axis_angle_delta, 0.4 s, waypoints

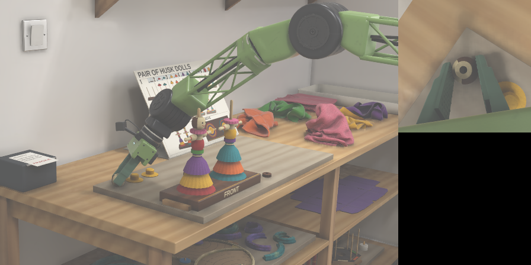R 1236 219 831, 40 45 -80, 74 -67 0, 32. Camera 95 1469 1389, 56 -80 -24, -81 -58 3

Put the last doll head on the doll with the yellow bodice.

position: 0.0 -0.1 0.9; rotation: -0.19 -0.68 0.71 0.7; gripper: 2.6
